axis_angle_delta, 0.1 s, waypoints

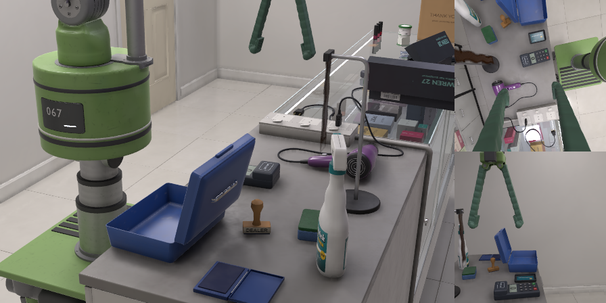R 39 597 325, 1 0 -100, -7 -100 0, 127. Camera 1622 1138 707, -85 -37 -37, -40 92 1

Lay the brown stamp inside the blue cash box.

position: 11.6 2.3 -1.9; rotation: 0.11 -0.19 -0.98 18.7; gripper: 7.0
